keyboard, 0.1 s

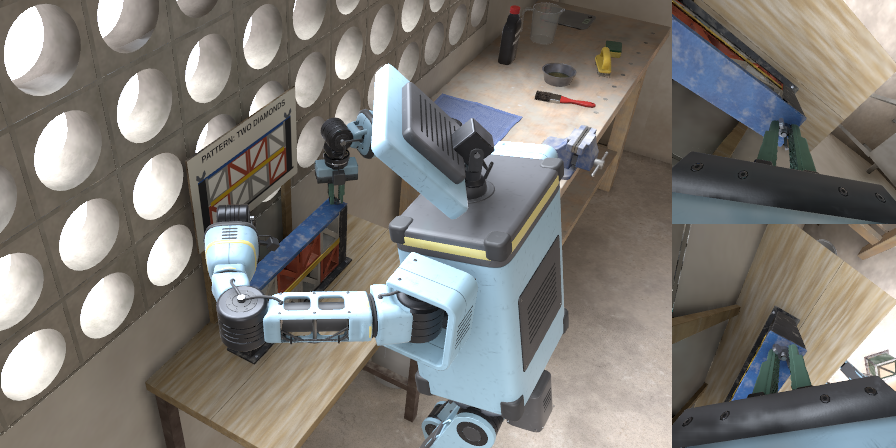R 13 1227 1663, 0 100 0, 98 0 18, 15. L -217 1228 1300, 0 100 0, -13 0 -99, 15. Base. Camera 1453, 1 62 78, 100 -1 0

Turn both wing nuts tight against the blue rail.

R> e11 x15 L> e11 x14
